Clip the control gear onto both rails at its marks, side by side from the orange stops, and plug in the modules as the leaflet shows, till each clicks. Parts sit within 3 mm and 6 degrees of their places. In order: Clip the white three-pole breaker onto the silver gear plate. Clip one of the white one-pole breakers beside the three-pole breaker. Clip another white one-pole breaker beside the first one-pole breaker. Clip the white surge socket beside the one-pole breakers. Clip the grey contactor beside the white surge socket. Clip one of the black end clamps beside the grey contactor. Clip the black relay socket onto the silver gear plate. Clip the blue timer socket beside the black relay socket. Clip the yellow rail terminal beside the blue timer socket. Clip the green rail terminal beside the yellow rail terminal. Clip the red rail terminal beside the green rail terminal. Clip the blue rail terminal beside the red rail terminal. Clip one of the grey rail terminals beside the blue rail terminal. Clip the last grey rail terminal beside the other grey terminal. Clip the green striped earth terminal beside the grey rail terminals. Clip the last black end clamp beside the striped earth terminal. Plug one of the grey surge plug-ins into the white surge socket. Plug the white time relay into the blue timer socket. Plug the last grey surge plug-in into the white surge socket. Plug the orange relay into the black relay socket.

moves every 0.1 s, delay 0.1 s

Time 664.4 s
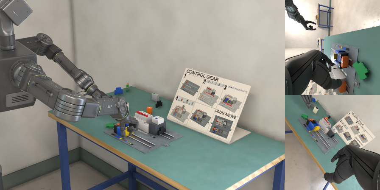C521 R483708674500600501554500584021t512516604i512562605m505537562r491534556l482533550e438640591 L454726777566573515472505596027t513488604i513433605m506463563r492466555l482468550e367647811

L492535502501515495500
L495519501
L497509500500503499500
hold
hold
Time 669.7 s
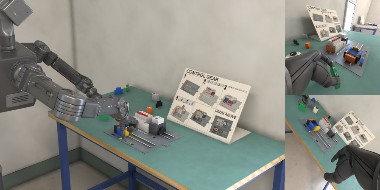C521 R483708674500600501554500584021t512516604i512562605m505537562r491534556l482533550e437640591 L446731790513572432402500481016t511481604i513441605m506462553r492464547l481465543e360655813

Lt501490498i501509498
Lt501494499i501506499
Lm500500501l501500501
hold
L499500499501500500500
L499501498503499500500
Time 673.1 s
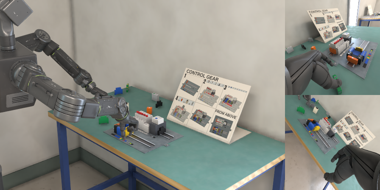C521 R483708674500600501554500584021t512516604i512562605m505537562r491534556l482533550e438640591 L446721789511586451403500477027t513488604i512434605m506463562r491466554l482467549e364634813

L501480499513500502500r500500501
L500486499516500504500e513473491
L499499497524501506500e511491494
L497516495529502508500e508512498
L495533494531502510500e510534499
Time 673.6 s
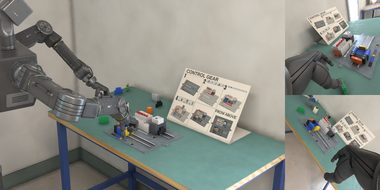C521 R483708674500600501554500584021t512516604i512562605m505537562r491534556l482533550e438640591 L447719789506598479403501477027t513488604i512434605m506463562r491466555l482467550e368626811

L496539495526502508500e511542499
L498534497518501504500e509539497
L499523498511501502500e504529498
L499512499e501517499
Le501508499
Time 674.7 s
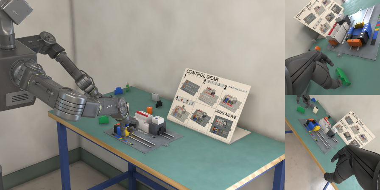C521 R483708674500600501554500584021t512516604i512562605m505537562r491534556l482533550e438639591 L447732789500600500402500478027t513488604i512434605m506463562r491466555l482467550e370641810

L498514499499497499500e499519499
L498510500499497500500e497515500
Le498508500
L499502500500499500500
L499500500
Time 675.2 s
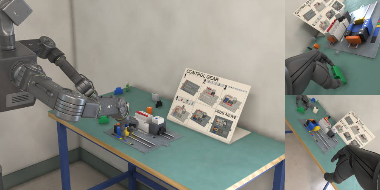C521 R483708674500600501554500584021t512516604i512562605m505537562r491534556l482533550e438640591 L446735788500600500403500475027t513488604i512434605m506463562r491466555l482467550e369646810

L499500500
hold
Lt500494500i500505500
L499500500t500489500i500511500
Lt500491500
Lt500496499i501504499
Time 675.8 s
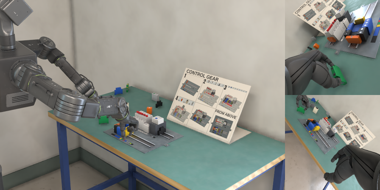C521 R483708674500600501554500584021t512516604i512562605m505537562r491534556l482533550e438640591 L447735788500600500403500475018t512482605i512440606m506463562r491466555l482467550e369646810

L498496500t500495499i501505499m500500498r500500498l500500499
L499490500t501489498i502510498m500500497l500500498
L502479497500499500500t501488498i501511498r500500497
L507469491500497500500t501487497i501512497m500500497l501500498e506481499
L517461480500493500500t501486497i501513497r500500498l501499498e519478492
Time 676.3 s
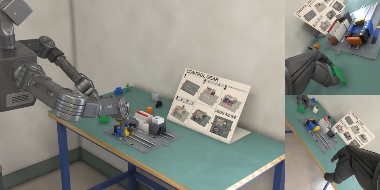C521 R483708674500600501554500584021t512516604i512562605m505537562r491534556l482533550e438640591 L447732788500600500403500475016t513481605i513441605m506463559r491466553l482467548e369643811

L529460467500489500500t501485496i502515496m500500497r500500498e531480484
L540463456500486500500t501484496i502516496r500500498l500500498e546485472
L548467447500483500500t502483495i503517495m500500497r500500498l500500498e554491462
L552470443501481500500e560495451
L554472440501480500500r500499498l500499498e558498443
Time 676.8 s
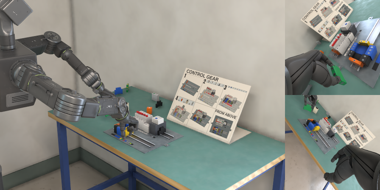C521 R483708674500600501554500584021t512516604i512562605m505537562r491534556l482533550e438640591 L461717773500600500409500459015t513480604i513441605m506463555r492466550l482466545e386638800

L552475441500481500500m500499499e556503437
L549481443500482499500e549505433
L541496451500484499500e539520437
L532516462500488499500m500500499r500499499e527535445
L521537476500492499500e514551457
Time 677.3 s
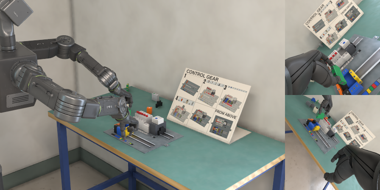C521 R483708674500600501554500584021t512516604i512562605m505537562r491534556l482533550e438640591 L481710751500600500422500437016t513480604i514441605m506462553r492465548l482465543e405642775

L510552488e503560468
L503553496e496557477
L498544500e493547484
L497529501e494533489
L497516502e496519494
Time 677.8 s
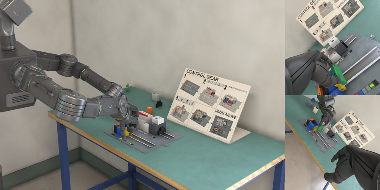C521 R483708674500600501554500584021t512516604i512562605m505537562r491534556l482533550e438640591 L486729746500600500426500433016t513480604i514441605m506462552r492464547l482465543e404661766

L498507502
hold
hold
hold
hold
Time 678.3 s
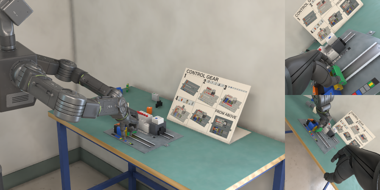C521 R483708674500600501554500584021t512516604i512562605m505537562r491534556l482533550e438640591 L486731746500600500426500433016t513480604i514441605m506462552r492464547l482465543e404663766

hold
hold
L498498501
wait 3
L493501504499498499500
L490503508499496498500e492510509
L490505508e492512508
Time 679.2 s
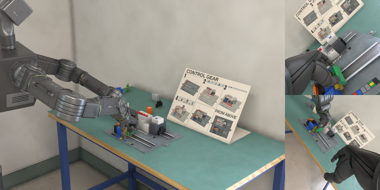C521 R483708674500600501554500584021t512516604i512562605m505537562r491534556l482533550e438640591 L484731748502600499427501431016t513480604i514441605m506462552r492464547l482465543e403664768

L493506506
L496509502
L498510501
L498513501e497512492
L498513501t502483496i501516496r500499499e497514491
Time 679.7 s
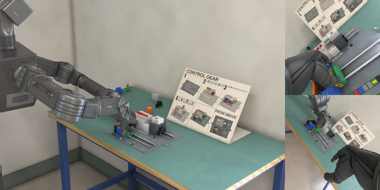C521 R483708674500600501554500584021t512516604i512562605m505537562r491534556l482533550e438640591 L483734749502600499428501431016t514480604i514441605m506462552r492464547l482465543e401668768

L498513501
L498511501t500483496
L498505501
L499499501
L499497501
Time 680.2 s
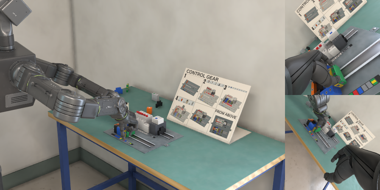C521 R483708674499600501554500584021t512516604i512562605m505537562r491534556l482533550e438640592 L484734748502600499428501431016t513480604i513441605m506462552r492464547l482465543e400670767

hold
hold
hold
hold
hold
Lt501491498i501508498
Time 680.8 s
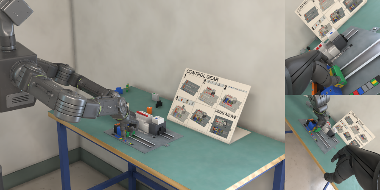C521 R483708674500600501554500584021t512516604i512562605m505537562r491534556l482533550e438640591 L484734749502600499428501431016t513480604i513441605m506462552r492464547l482465543e400669768

L497496501t500501500i500501500
L496492502500501500500i500499500
L493486505500503500500t500501500i500499500
L484477512500509500500t500502500i500498500
L475469521500515500500t500503500i500498500
L462466533499523500500t500506500i500495500m500501504r500500501l500501503e465480568
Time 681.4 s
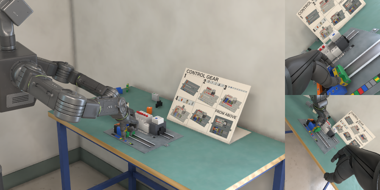C521 R483708674500600501554500584021t512516604i512562605m505537562r491534556l482533550e438640591 L480728752502600500423501436021t513483605i513438606m506462552r492464547l482465543e397667777

L451469542499530501500m500502506r500502505
L442477550500536501500m500502506r500501504l501502503
L436487553500540501500m499500505r500502505l501501504
L433493555500542501500m499499504r500501504e421473561
L432497556500543501500r500501504e421469550
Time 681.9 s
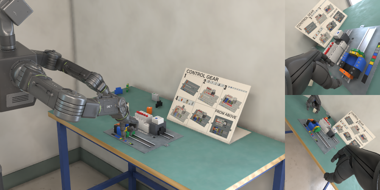C521 R483708674500600501554500584021t512516604i512562605m505537562r491534556l482533550e438640591 L456720773501600500401501485027t513488605i513434606m505464561r492466554l482467549e373658806

L432498557499543501500r500500502l500500501e426464539
L432499557499543501500l500500501
L434499557499541501500
L436498557499540500500
L436498557499540499500
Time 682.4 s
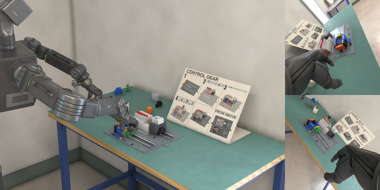C521 R483708674500600501554500584021t512516604i512562605m505537562r491534556l482533550e438640591 L432720793498600500407498537027t513488605i513434606m505463562r492466555l482467550e345646818

L436499556499542499500
L436502555499542499500
L438506552499541499500
L447515545499535499500
L457522536499528499500e502508499
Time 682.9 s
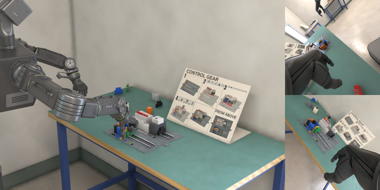C521 R483708674500600501554500584021t512516604i512562605m505537562r491534556l482533550e438640591 L408722814500600501440499580027t513488605i513434606m505463562r492466555l482467550e330649818

L471525523499518500500
L483523513500510501500
L492516506500505501500
hold
hold
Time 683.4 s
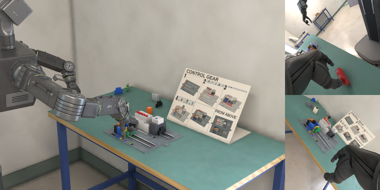C521 R483708674500600501554500584021t512516604i512562605m505537562r491534556l482533550e438640591 L400730821500600499455500589027t513488605i513434606m505463562r492466555l482467550e333652817

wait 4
L500500499
hold
hold
hold
L499504499
L499510499
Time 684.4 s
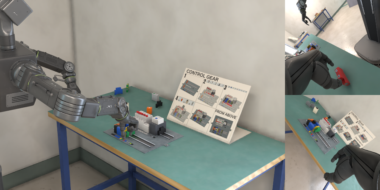C521 R483708674500600501554500584021t512516604i512562605m505537562r491534556l482533550e438640591 L400730821499600499455500589027t513488605i513434606m505463562r492466555l482467550e333652817

L499514498501499499500
L500515499
hold
L499505499
L499501499
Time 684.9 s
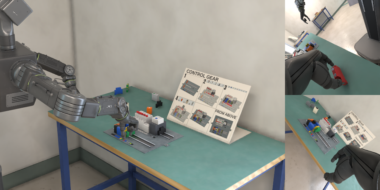C521 R483708674500600501554500584021t512516604i512562605m505537562r491534556l482533550e438640591 L401735821500600500454500589027t513488605i513434606m505463562r492466555l482467550e334654817

hold
hold
L499500500t500497500i500503500
Lt500491500i500509500
Lt500488500i500512500
L500498499t500498499i500503499
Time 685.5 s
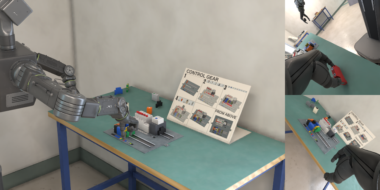C521 R483708674500600501554500584021t512516604i512562605m505537562r491534556l482533550e438640591 L400735820500600500454500589019t513482605i513439606m505464562r492466555l482467550e334654817

L502494497500499500500t500494498i501507498m500500499r500500499l500500499
L506488494500497500500t500494498i501506498m500500498r500500498l500500498
L514476487500492500500t501490498i501509498m500500497r500500497
L522465479500486500500t501489498i501510498l501500498
L533455470500479500500t501489498i501511498m500500497r500500498l501499498
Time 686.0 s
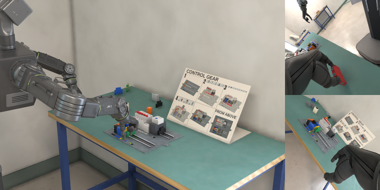C521 R483708674500600501554500584021t512516604i512562605m505537562r491534556l482533550e438640591 L404729817500600501448499585016t513481604i513441605m505463559r492466552l482467548e332652817

L541449462500474500500t501488498i501512497r500500498e500477504
L547447457499471499500t501486497i501514496m500500497r500500498l500500498
L550450454499469499500t501485497i501515496r500500498l500500498
L553459451499467499500t501483496i502516496m501500498r500500498
L556468449499465499500
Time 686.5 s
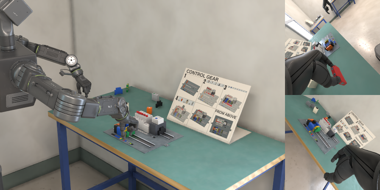C521 R483708674500600501554500584021t512516604i512562605m505537562r491534556l482533550e438640591 L425709799499600501416498555016t513480604i512441605m505463555r492466549l482466545e335643818

L560480446499463499500m500499498r500499498l500499499
L562489443499462499500
L564495441499461498500
L565497441500460498500
L566498442500460498500m500500499r499499499l500499499e583513465
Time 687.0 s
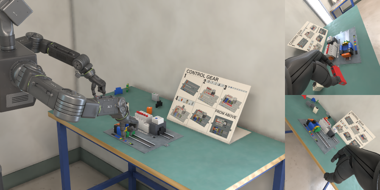C521 R483708674500600501554500584021t512516604i512562605m505537562r491534556l482533550e438640591 L448705779498600500401498511016t513480604i512441605m505462553r492465548l482465544e360642815

L566499442500459498500e586515453
L565499442501459498500e586513441
L564500442501459498500e581514430
L561504444501461498500e574515420
L555511449501464499500e564512414
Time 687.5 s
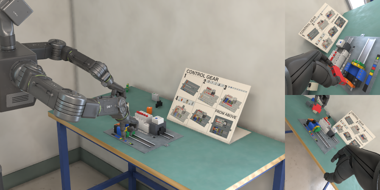C521 R483708674500600501554500584021t512516604i512562605m505537562r491534556l482533550e438640591 L475705756499600499410499457016t513480604i512441605m505462553r491464547l482464543e393647792

L543526458501471499500e547521419
L531540470501479499500e529531430
L517553482500487499500e513542446
L506558492e503543460
L500551498e497538472
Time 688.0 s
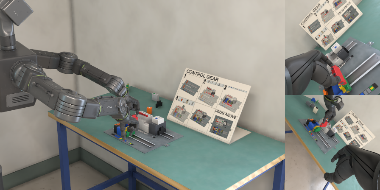C521 R483708674500600501554500584021t512516604i512562605m505537562r491534556l482533550e438640591 L488723744500600499425499433016t513480604i512441605m505462553r491464547l482464543e405658766

L497539501e496529481
L496524501e497519488
Le498511493
hold
hold
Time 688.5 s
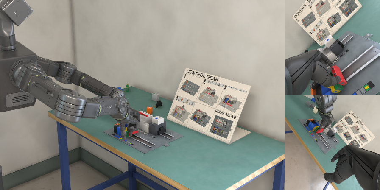C521 R483708674500600501554500584021t512516604i512562605m505537562r491534556l482533550e438640591 L488731744500600500426500433016t513480604i512441605m505462553r491464547l482464543e404666762

hold
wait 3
L497499501
hold
hold
hold
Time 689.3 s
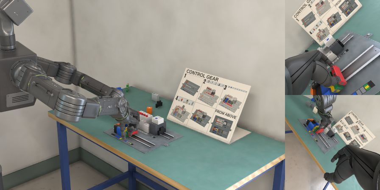C521 R483708674500600501554500584021t512516604i512562605m505537562r491534556l482533550e438640591 L487731744500600500426500433016t513480604i512441605m505462553r491464547l482464543e404666762

hold
L495501505500499498500
L492503508499498497500
L491505508
L494507506
L496509503
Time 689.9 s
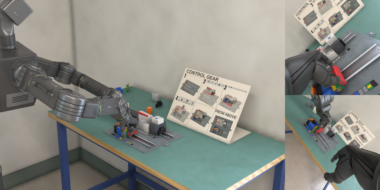C521 R483708674500600501554500584021t512516604i512562605m505537562r491534556l482533550e438640591 L486732746502600499427501432016t513480604i512441605m505462553r491464547l482464543e402667765

L498510501
L498512501
L498512501
L498513501
L498511502
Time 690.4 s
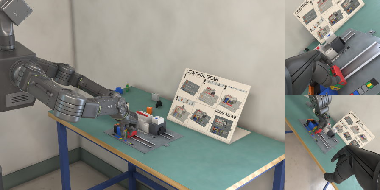C521 R482708674500600501554499584021t512516604i512562605m505537562r491534556l482533550e438640591 L486734746503600499427501432016t513480604i512441605m505462553r491464547l482464543e402668764

L499505501e498508497
L499499501
L499497501
hold
hold
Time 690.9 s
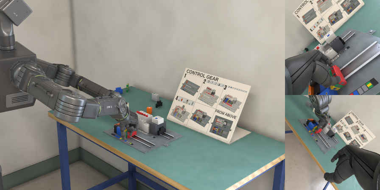C521 R483708674499600501554500584021t512516604i512562605m505537562r491534556l482533550e438640591 L486734746502600498427501432016t513481604i512442605m505462553r491464547l482464543e401670764

hold
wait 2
Lt500491498i501508498
L498496500t500499500i500500501
L498493500t500501500i500499500
L498488500t500502500i500499500
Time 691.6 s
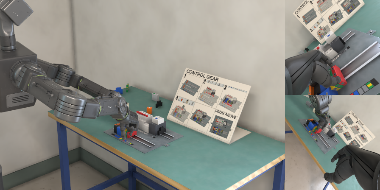C521 R483708674500600501554500584021t512516604i512562605m505537562r491534556l482533550e438640591 L486733746502600499427501432019t513482605i512440606m505462553r491464547l482464543e401670765

L498478501t500502500i500499499
L499468500t500503500i500498500
L499460500t500505500i500494500m500501504r500502502l500500502
L499458500m500502506r500501505l501502504e504477512
L498465500m500501506r500501504l501503504e505477510
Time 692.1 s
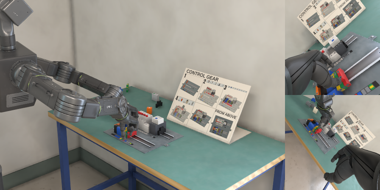C521 R483708674500600501554500584021t512516604i512562605m505537562r491534556l482533550e438640591 L486723746503600499427501432024t513486605i512436606m505463555r491466548l482465544e402665769

L498474500m500500505l500502504e505478507
L498485501m500499504r500500502l500500502
Ll500500502
Lr500500502
Lr500500502
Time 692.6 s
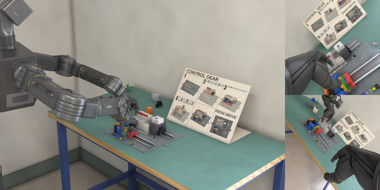C521 R483708674500600501554500584021t512516604i512562605m505537562r491534556l482533550e438640591 L486715746502600499427501432027t513488605i512434606m505463562r491466554l482467549e403659771

Ll501500501
Lr500500502
B503501498
B511503493
B522507485
B533510477
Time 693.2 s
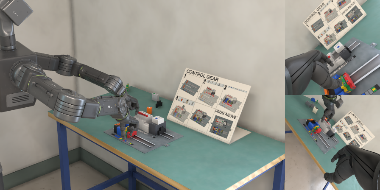C521 R484708674500600501555499583021t512516604i512562605m505537562r491534556l482533550e439640593 L488714746503600499426501433027t513488605i512434606m505463562r491466556l482467550e408659773

B542512471
B549513467
B552514465
B551514466
B547513468
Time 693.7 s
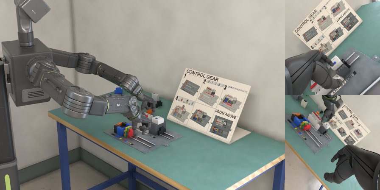C521 R500708677500600501564500577021t512516604i512562605m505537562r491534556l482533550e445640601 L512715748502600498419501441027t513488605i512434606m505463562r491466556l482467550e435659784

B540511473
B531509479
B519506487
hold
hold
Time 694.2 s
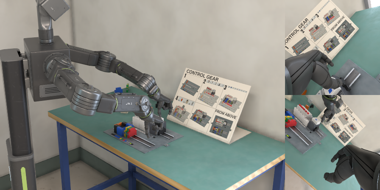C521 R511708678499600501570500571021t512516604i512562605m505537562r491534556l482533550e448640605 L528715748502600498415501448027t513488605i512434606m505463562r491466556l482467550e451659789

L496497500 B500500500
L496496506e501495504
L496495515e501487513
L490492529e499476529
L481490541e494468543
